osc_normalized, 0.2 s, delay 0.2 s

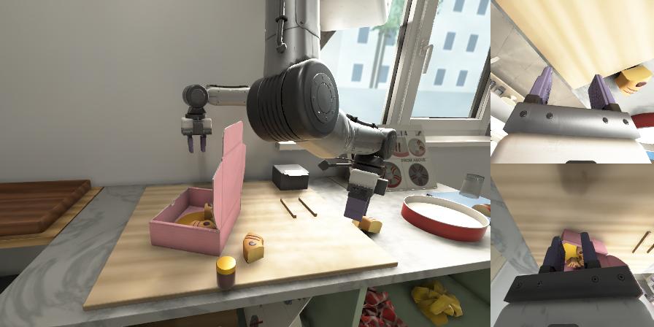R 406 80 193, 0 0 -100, -59 -81 0, 30. L -113 66 109, 5 23 -97, -7 -97 -23, 62. Base. Camera -143 639 378, 51 -81 -29, -84 -54 3

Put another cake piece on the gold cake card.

[0.000, 0.000, 0.000, 0.000, 0.000, 0.000, 0.37, -0.067, -0.290, 0.009, 0.023, -0.005, -0.019, -0.33, 0.000, 0.000, 0.000]
